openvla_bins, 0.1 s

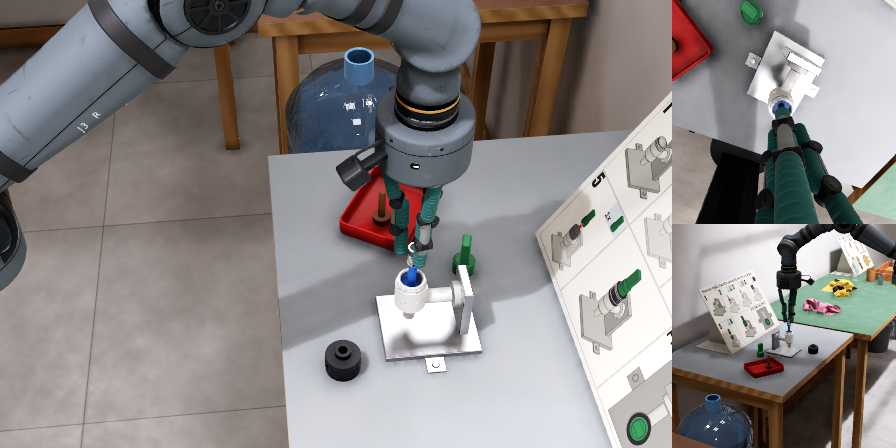R 91 26 1065, 1 70 72, 97 17 -18, 16. Camera 936, -1 -69 -72

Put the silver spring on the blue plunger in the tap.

128 129 129 128 128 128 26
